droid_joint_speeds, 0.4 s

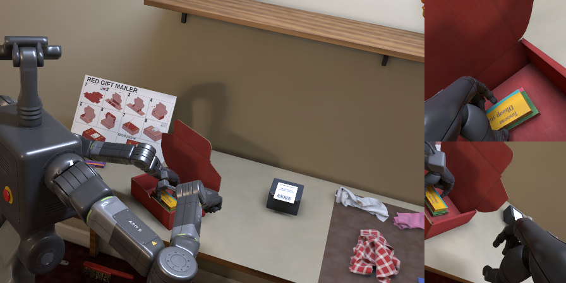R joints 25 76 -32 130 52 -49 32, 420 -270 151, 20 8 -98, 91 37 21, 23, tips 15 21 124, 15 73 125, 6 44 74, -10 40 66, -22 39 59. L joints 49 13 -64 96 16 -88 62, 487 -11 40, 0 0 -100, -100 5 0, 33, tips 14 -13 125, 15 -78 126, 7 -45 64, -10 -42 57, -22 -41 52. Torso joints 321. Base. Camera -494 -1154 1114, 63 61 -48, 74 -67 12

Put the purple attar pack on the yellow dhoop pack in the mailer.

[0.00, 0.00, 0.00, 0.00, 0.00, 0.00, 0.00, 0.76, 0.000, 0.000, 0.000, 0.000, 0.000, 0.000, 0.000, 0.000, 0.000, 0.000, 0.000, 0.000, 0.000, 0.000, 0.000, 0.00, 0.00, 0.00, 0.00, 0.00, 0.00, 0.00, 0.65, 0.000, -0.003, 0.000, 0.000, 0.000, 0.000, 0.000, 0.002, 0.017, 0.000, 0.001, 0.011, 0.002, 0.003, 0.012, 0.000, 0.000, 0.000, 0.000]
